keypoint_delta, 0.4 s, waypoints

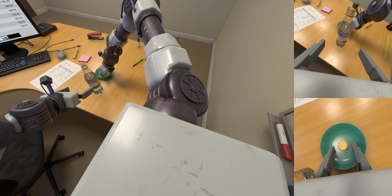R -304 565 591, -48 83 30, 52 0 85, 46. L -316 409 315, 0 55 83, 100 0 0, 104. Camera 579, 0 83 55, 100 0 0

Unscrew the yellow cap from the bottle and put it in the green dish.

R501487501479499465520499533 L500500500500500500500500500
